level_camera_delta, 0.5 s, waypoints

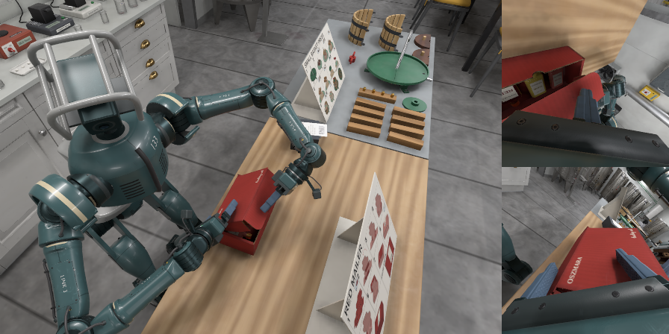R -89 825 531, 33 34 88, 68 -73 3, 109. L 46 763 507, -66 58 -48, -24 -76 -60, 0. Base. Camera 1706, 0 75 66, 100 0 0

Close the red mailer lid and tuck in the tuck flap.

R508510501508508522491 L496555502500500500501 B500500500
